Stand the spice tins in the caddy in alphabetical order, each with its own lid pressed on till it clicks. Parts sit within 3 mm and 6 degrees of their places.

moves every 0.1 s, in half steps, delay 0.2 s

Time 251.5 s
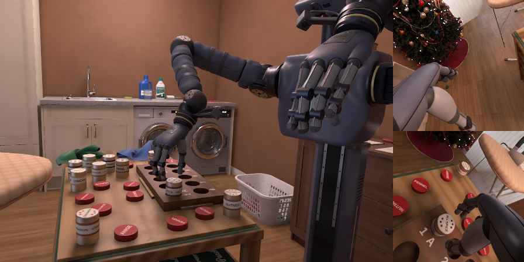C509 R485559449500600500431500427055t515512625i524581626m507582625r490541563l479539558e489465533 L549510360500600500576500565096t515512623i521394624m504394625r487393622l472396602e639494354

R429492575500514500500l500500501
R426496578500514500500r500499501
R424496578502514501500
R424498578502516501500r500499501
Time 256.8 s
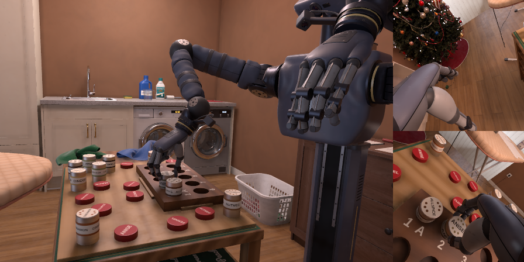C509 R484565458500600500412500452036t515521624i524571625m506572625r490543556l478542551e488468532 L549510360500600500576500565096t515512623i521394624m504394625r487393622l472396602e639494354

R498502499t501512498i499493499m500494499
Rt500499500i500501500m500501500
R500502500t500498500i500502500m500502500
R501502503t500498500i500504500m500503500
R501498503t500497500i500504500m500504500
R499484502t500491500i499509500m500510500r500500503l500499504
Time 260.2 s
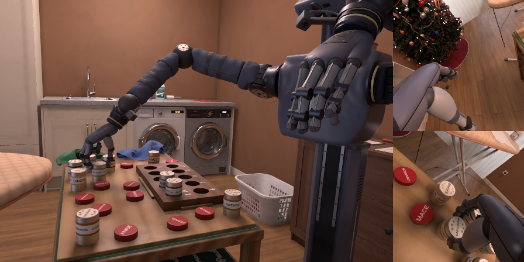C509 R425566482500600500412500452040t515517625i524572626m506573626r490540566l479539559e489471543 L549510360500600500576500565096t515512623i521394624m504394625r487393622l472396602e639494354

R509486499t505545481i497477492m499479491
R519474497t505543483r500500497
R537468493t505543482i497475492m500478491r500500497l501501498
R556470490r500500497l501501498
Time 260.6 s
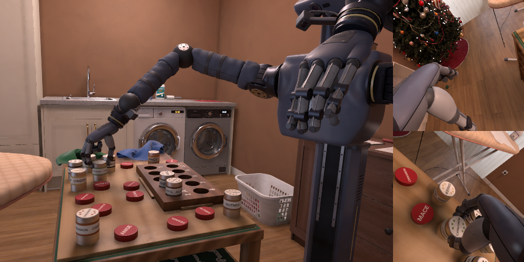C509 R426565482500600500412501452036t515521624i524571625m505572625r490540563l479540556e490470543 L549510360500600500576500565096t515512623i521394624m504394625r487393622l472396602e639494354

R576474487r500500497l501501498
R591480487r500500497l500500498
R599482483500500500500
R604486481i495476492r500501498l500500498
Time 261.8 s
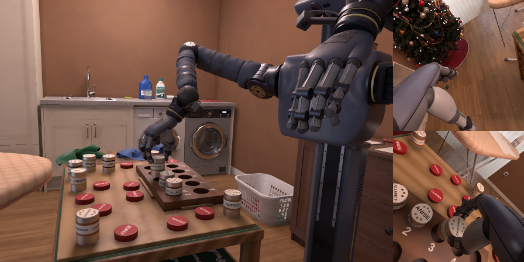C509 R476557474500600500412500452036t515521624i524571625m506572625r490542557l478542551e495467555 L549510360500600500576500565096t515512623i521394624m504394625r487393622l472396602e639494354

hold
hold
R501502498
R503506499
R503516499
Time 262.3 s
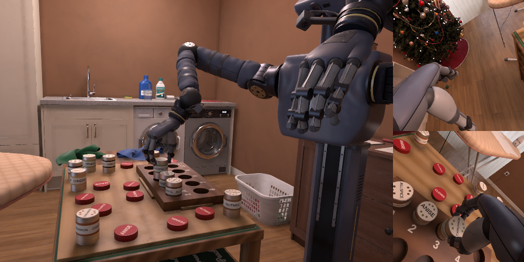C509 R478559473500600500412500452036t515521624i524571625m506572625r490542556l478542551e494468554 L549510360500600500576500565096t515512623i521394624m504394625r487393622l472396602e639494354

R500524500
R500526500
R500524500
R500514500
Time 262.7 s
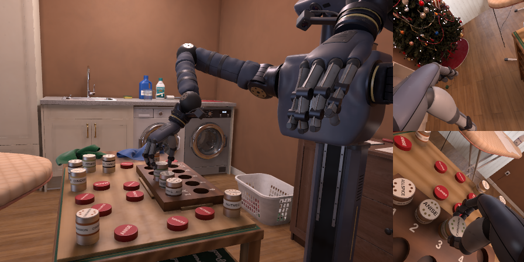C509 R478562473500600500412500452036t515521624i524571625m506572625r490542556l478542551e493469552 L549510360500600500576500565096t515512623i521394624m504394625r487393622l472396602e639494354

hold
hold
Rt503534489i497481495m500483494r500501500
R500502500t501512498i499493499m500494499
Rt500499500i500501500m500501500r500499500
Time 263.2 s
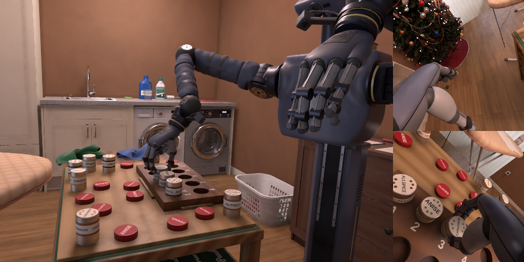C509 R478565473500600500412500452036t515521624i524571625m506572625r490542556l478542551e492471551 L549510360500600500576500565096t515512623i521394624m504394625r487393622l472396602e639494354

Rt500498500i500502500m500502500r500499500
R502502501t500498500i500503500m500503500
R502498501t500497500i500504500m500504500
R502486501t500491500i500509500m500510500r500500503l500500503
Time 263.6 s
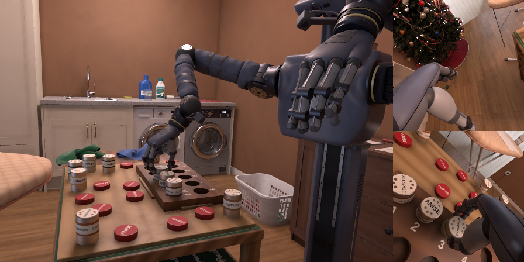C509 R478565473500600500412500452040t515518624i524573626m506574625r490542556l478542551e492471551 L549510360500600500576500565096t515512623i521394624m504394625r487393622l472396602e639494354

R500474496t500494500i500507500m500507500r500499504l500499503
R495470481i499503500m500502500r500499507l501498506
R487472463t501501500l500499503
R478480442r500499504l500500503
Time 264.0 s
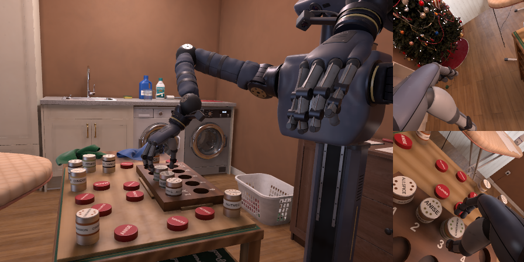C509 R478562473500600500412500452055t514511625i524581626m506582625r490541559l478541553e493469552 L549510360500600500576500565096t515512623i521394624m504394625r487393622l472396602e639494354

R474486425r500500502l500500502
R470490408r500500502
R465492398
R465494394l500500501
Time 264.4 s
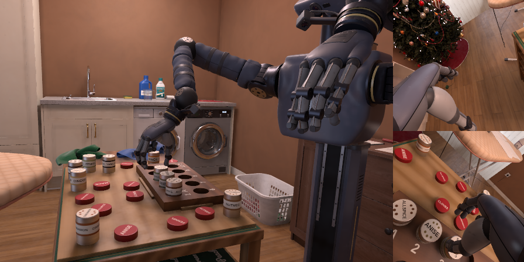C509 R473558459500600500412501452054t515512625i523581626m506581625r490540565l478540558e490463535 L549510360500600500576500565096t515512623i521394624m504394625r487393622l472396602e639494354

R469496399
R482498437
R494498478l501499501
hold
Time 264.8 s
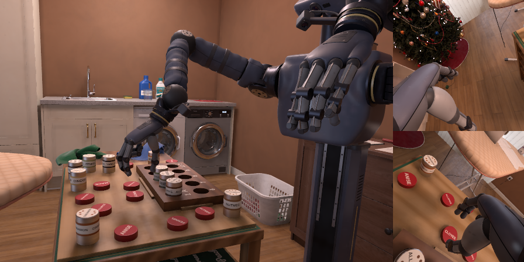C509 R467557439501600501412501452053t515512625i523581626m506581625r490540566l478540559e490462518 L549510360500600500576500565096t515512623i521394624m504394625r487393622l472396602e639494354

hold
hold
hold
L500502500
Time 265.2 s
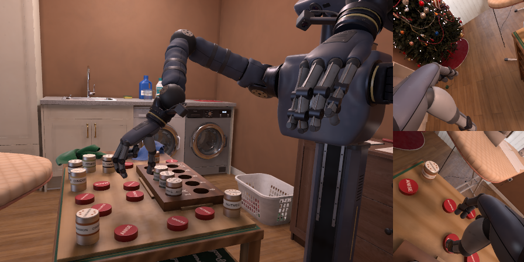C509 R466557437500600500412500452053t515512625i523581626m506581625r490540566l479539560e490463515 L549510360500600500576500565096t515512623i521394624m504394625r487393622l472396602e639494354

R499498502e500506506 L500506500e502504501
Re501510509 L499514502e502512501
Re505512509 L500522500e500522500
Re507512509 L500530500e500530500
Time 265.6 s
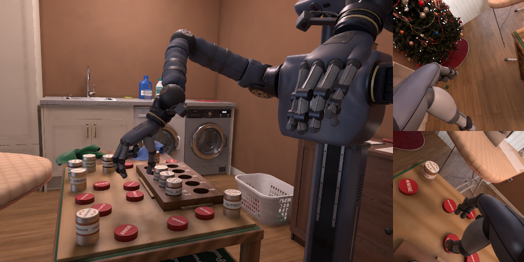C509 R466557437500600500412500452053t515512625i523581626m506581625r490540566l479539560e490463516 L549511360500600500576500565096t515512623i521394624m504394625r487393622l472396602e639494354

R500498500e509516510 L503534499e500536500
Re508518512 L502536501e500538500
Re508520512 L500538500e500540500
Re508520512 L499538502e500538500
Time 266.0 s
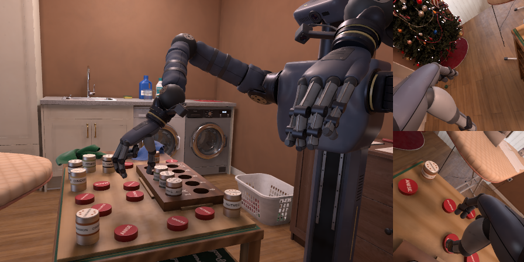C509 R466557437500600500412500452053t515512625i523581626m506581625r490540566l479539560e491466518 L549517360500600500576500565096t515512623i521394624m504394625r487393622l472396602e639500354

Re509520510 L500538500e500538500
R500500500e507518509 L500534500e500534500
R500500500e506516507 L500528500e500528500
Re505512504 L500520500e500520500
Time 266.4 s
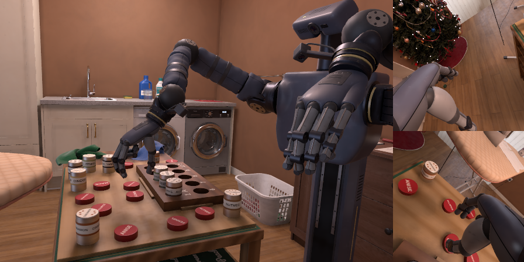C509 R466556437500600500412500452053t515512625i523581626m506581625r490540566l479539560e493470520 L549525360500600500576500565096t515512623i521394624m504394625r487393622l472396602e639508354

R500502500 L500512500e500514500
hold
R500500500
hold
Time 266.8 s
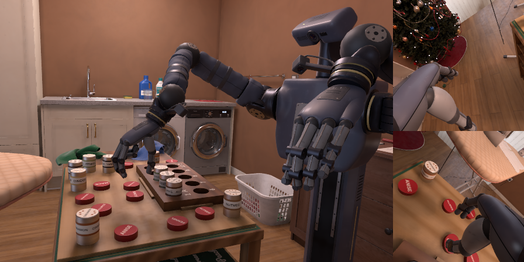C509 R466557437500600500412500452053t515512625i523581626m506581625r490540566l479539560e494473521 L549530360500600500576500565096t515512623i521394624m504394625r487393622l472396602e639513354

hold
R485500455e492520465
R474500419e479552438
R480502436e481548456
R492502477
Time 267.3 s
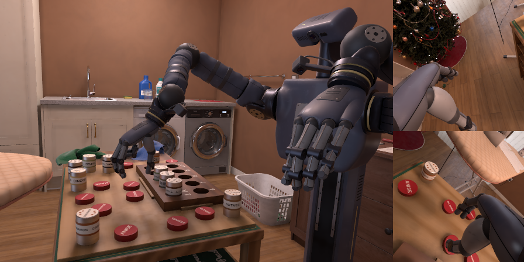C509 R465556434500600500412500452053t515512625i523581626m506581625r490540566l479539560e493474519 L549530360500600500576500565096t515512623i521394624m504394625r487393622l472396602e639513354

hold
hold
hold
hold
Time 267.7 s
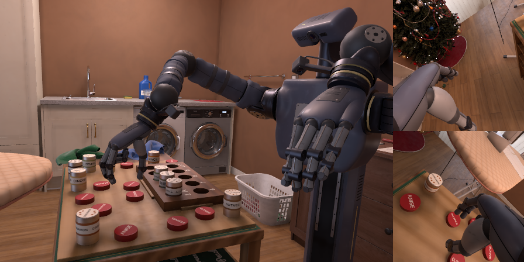C509 R462556425500600500412500452053t515512625i523581626m506581625r490540566l479539560e491480513 L549530360500600500576500565096t515512623i521394624m504394625r487393622l472396602e639513354

R498502499
hold
hold
hold
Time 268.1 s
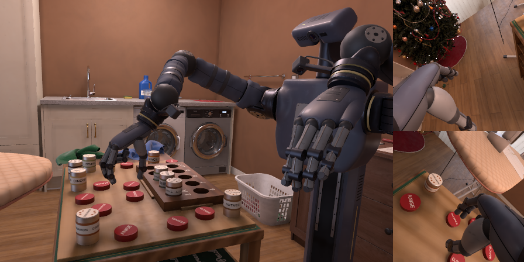C509 R462557425500600500412500452053t515512625i523581626m506581625r490540566l479539560e491480513 L549530359500600500576500565096t515512623i521394624m504394625r487393622l472396602e639513354

R492502471e486540486
R489500468e484546485
hold
hold
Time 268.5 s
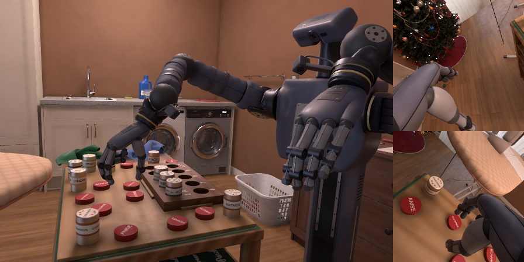C509 R461557422500600500412500452053t515512625i523581626m506581625r490540566l479539560e490483512 L549530360500600500576500565096t515512623i521394624m504394625r487393622l472396602e639513354

hold
hold
hold
hold
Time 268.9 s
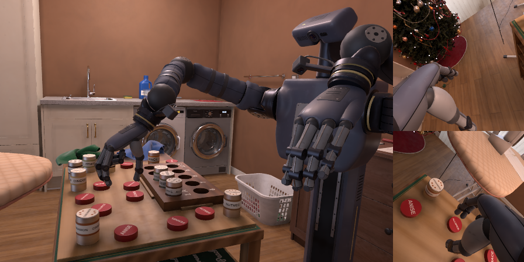C509 R460557421500600500412500452053t515512625i523581626m506581625r490540566l479539560e489486511 L549530360500600500576500565096t515512623i521394624m504394625r487393622l472396602e639513354

hold
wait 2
R500498500
R500490500e499492502 L500492500e500490500
R502476501e499478502 L502476501e500476500
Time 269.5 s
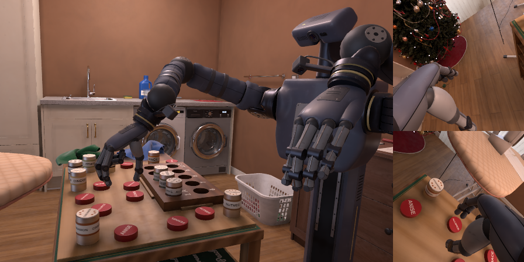C509 R460557421500600500412500452053t515512625i523581626m506581625r490540566l479539560e489486511 L549530360500600500576500565096t515512623i521394624m504394625r487393622l472396602e639513354

R501460503e499462502 L501460503e500460500
R499450502e502452501 L501448503e498452499
R500444500e502450501 L500444500e496452500
R500450500e502454501 L500450500e498456499
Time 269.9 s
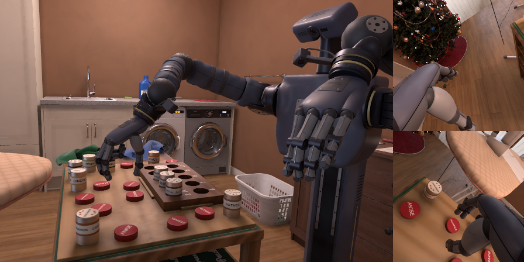C509 R460550421500600500412500452053t515512625i523581626m506581625r490540566l479539560e489479511 L549524360500600500576500565096t515512623i521394624m504394625r487393622l472396602e639506354

R500458500e500458500 L500460500e500460500
R500460500e500458500 L500460500e500458500
R500458500e500458500 L500458500e500456500
R500466500e498462499 L500466500e502462501
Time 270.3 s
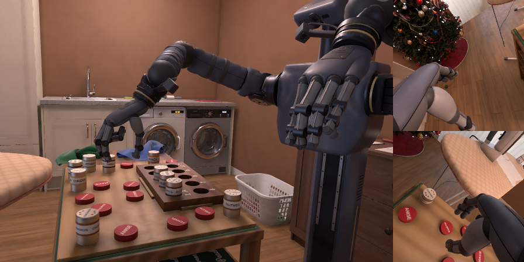C509 R460541421500600500412500452053t515512625i523581626m506581625r490540566l479539560e489472512 L549515360500600500576500565096t515512623i521394624m504394625r487393622l472396602e639499354

R502482501e498474499 L500480500e504474500
hold
R500502500 L500502500
hold
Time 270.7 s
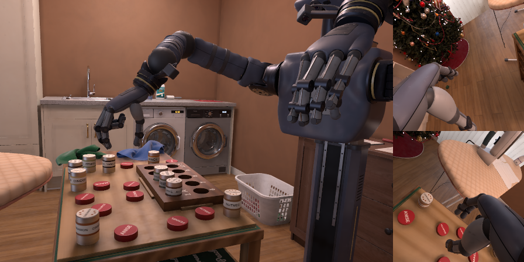C509 R461534421500600500412500452053t515512625i523581626m506581625r490540566l479539560e489464511 L549507360500600500576500565096t515512623i521394624m504394625r487393622l472396602e639491354

hold
hold
R499498502
R495496507
R486494518501502503500
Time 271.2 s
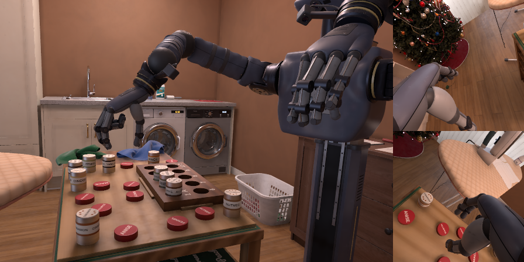C509 R460534421500600500412500452053t515512625i523581626m506581625r490540566l479539560e489464511 L549508360500600500576500565096t515512623i521394624m504394625r487393622l472396602e639491354

R477492532
R468488548501502503500
R463484561503502503500e496504554
R459484572505504504500e497508563
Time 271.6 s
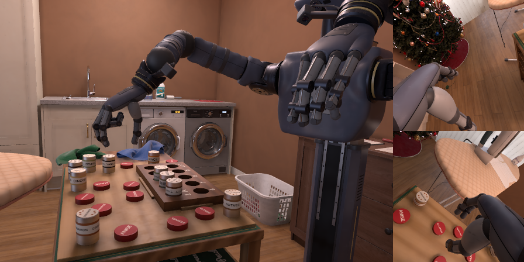C509 R458533425499600501412499453053t515512625i523581626m506581625r490540566l479539560e489463514 L549508360500600500576500565096t515512623i521394624m504394625r487393622l472396602e639491354

R454484583505504504500e499508573
R454484596505504504500e503510581
R454486605505504504500
R460490613505504504500
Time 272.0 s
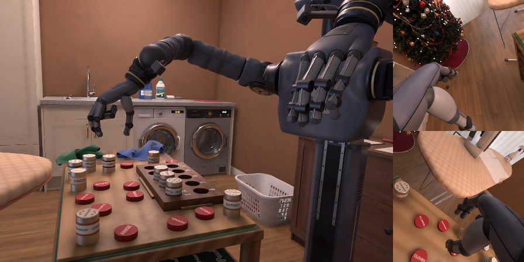C509 R447529442496600504411498455053t515512625i523581626m506581625r490540566l479539560e488465532 L549508360500600500576500565096t515512623i521394624m504394625r487393622l472396602e639491354

R466492620506504502500e519524598
R472498626506504502500e526534603
R480502627e533540601
R489510627504502500500e539548597
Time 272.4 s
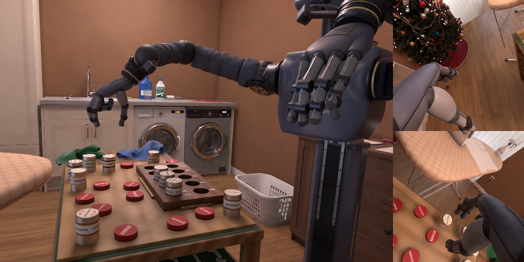C509 R439528467494600507409497458053t515512625i523581626m506581625r490540566l479539560e492470553 L549508360500600500576500565096t515512623i521394624m504394625r487393622l472396602e639491354

R498516624
R507524619503502497500
R514528611501502496500
R522534601
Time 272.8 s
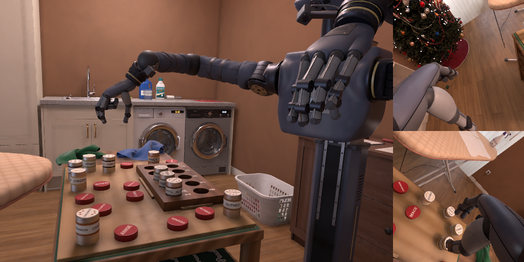C509 R437530494494599509409498459053t515512625i523581626m506581625r490540566l479539560e502482574 L549508360500600500576500565096t515512623i521394624m504394625r487393622l472396602e639491354

R530540592499500497500
R537544581498498495500
R540544567498496495500e567578542
R541544555497496497500e563580527
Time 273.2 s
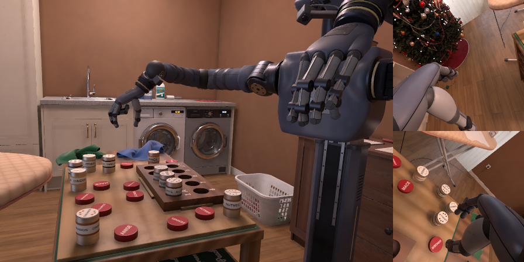C509 R443538516496600509409500459053t515512625i523581626m506581625r490540566l479539560e516498588 L549508360500600500576500565096t515512623i521394624m504394625r487393622l472396602e639491354

R541544542495496496500e563578521
R542542534495496496500e559570513
R539540526496496499500e556566505
R538536517496496499500e552562499
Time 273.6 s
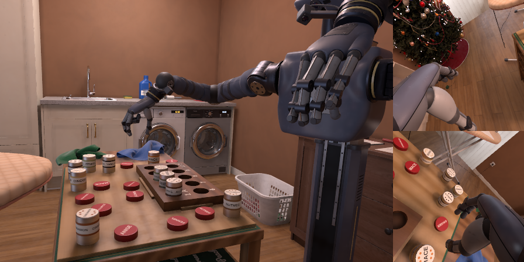C509 R452548527499600506410501456053t515512625i523581626m506581625r490540566l479539560e530514592 L549508360500600500576500565096t515512623i521394624m504394625r487393622l472396602e639491354

R534532511494496498500e543554494
R529526507494496498500e539544494
R525522503e531536493
R521516502498498499500e524530492
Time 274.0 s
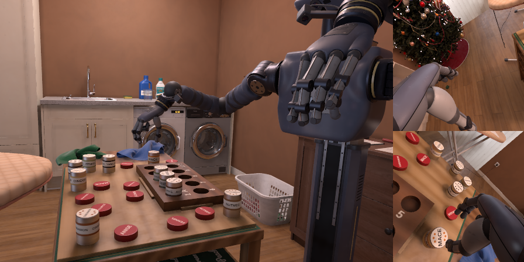C509 R459555530499600502411500454053t515512625i523581626m506581625r490540566l479539560e540526592 L549508360500600500576500565096t515512623i521394624m504394625r487393622l472396602e639491354

R514512501498498499500e517522494
R508508501498498499500e510512496
hold
hold
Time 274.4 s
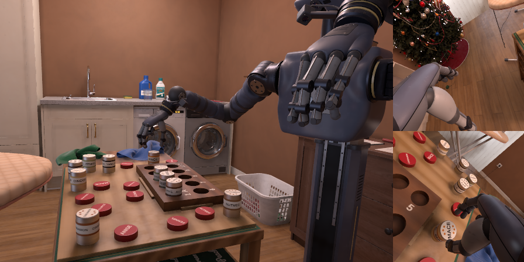C509 R463558530500600501412500452053t515512625i523581626m506581625r490540566l479539560e544531591 L549508360500600500576500565096t515512623i521394624m504394625r487393622l472396602e639491354

hold
R503510499t500505500i500495500m501495500
R503522499
R500530500t500505500i500495500m500495500
R499532502t500504500i500494500m500495500
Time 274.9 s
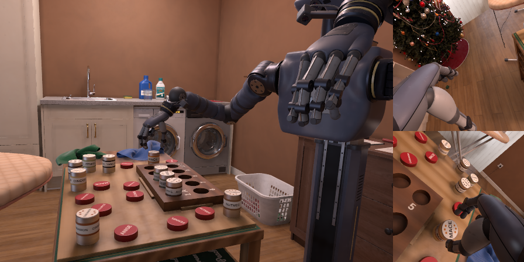C509 R464559530500600500412500452051t515513625i523580626m506580625r490540566l479539560e545531590 L549508360500600500576500565096t515512623i521394624m504394625r487393622l472396602e639491354

R499526502t500504500i500494500m500495500
R500516500t499500500i500494500m500498500
Rt500508499i500496499m500496499l500500499
R503500499t502526493i499489497m499489496r500500498l500500498
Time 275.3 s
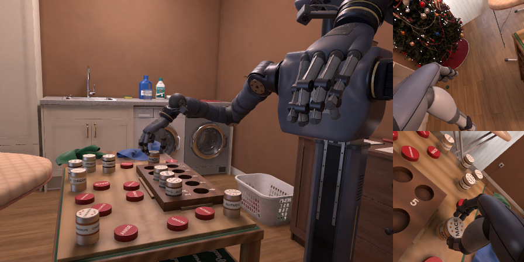C509 R464565530500600500412500452040t515518625i524573626m506574626r490540566l479539560e547533590 L549508360500600500576500565096t515512623i521394624m504394625r487393622l472396602e639491354

R505480493500498500500t504541485i498481494m499482493r500500497l500500497
R510460487500496500500t505544482i497478493m499480491l501500497
R519448473500492500500t505543482i497476492m500477491r500500497
R530450458500486500500r500500497l501501497
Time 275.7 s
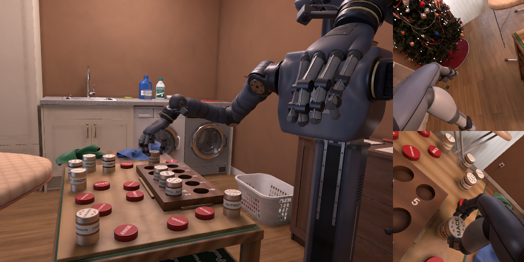C509 R464565530500600500412500452037t515520624i524572625m506572625r490540564l479539558e547533590 L549508360500600500576500565096t515512623i521394624m504394625r487393622l472396602e639491354

R538462442500482500500
R547476430500478500500t505543482r500500497l500500498
R552486422500476500500l500500498
R553494420500476500500r500501497l500500498e466480499
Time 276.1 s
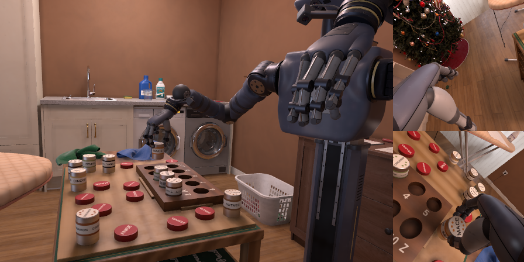C509 R470555521500600500417500444036t515521624i524572625m507572625r490540561l479540555e543531590 L549508360500600500576500565096t515512623i521394624m504394625r487393622l472396602e639491354

R555500421498476499500e461476495
R555506421498476499500
R555508421498476499500r499501499l500501499
R552510422500476500500
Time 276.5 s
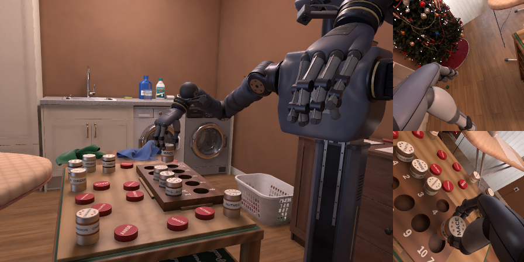C509 R481554505500600500428500430036t515521624i524572625m507572625r491541558l479540552e535527590 L549508360500600500576500565096t515512623i521394624m504394625r487393622l472396602e639491354

R547510430500478500500
R541512441498482499500r500501499l500501499
R530514456498486499500
R518514471498490499500
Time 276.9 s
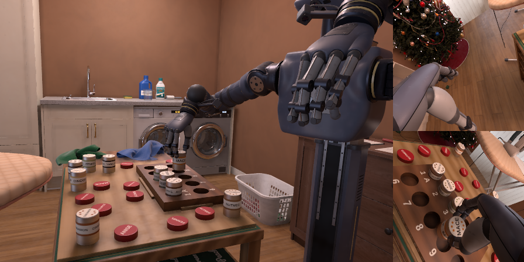C509 R492556488500600501442500419036t515521624i524572625m507572625r490542557l479541551e523519586 L549508360500600500576500565096t515512623i521394624m504394625r487393622l472396602e639491354

R510508487
R502502494
hold
R500500500
